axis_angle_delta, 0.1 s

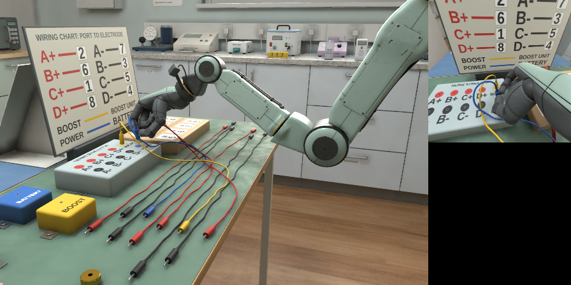R 734 51 794, 25 50 -83, 91 -42 2, 0, tips 25 44 128, 24 69 131, 8 54 75, -13 52 67. Base. Camera 235 881 1084, 31 -90 -30, -94 -33 1

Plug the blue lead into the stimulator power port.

position: -0.2 -0.1 -0.1; rotation: 0.87 -0.49 0.09 5.4; thumb: 0.0 0.6 -0.3; index: 0.1 -0.6 -0.2; middle: 0.0 0.0 0.1; ring: 0.0 0.0 0.0
base: 0.0 0.0 0.0
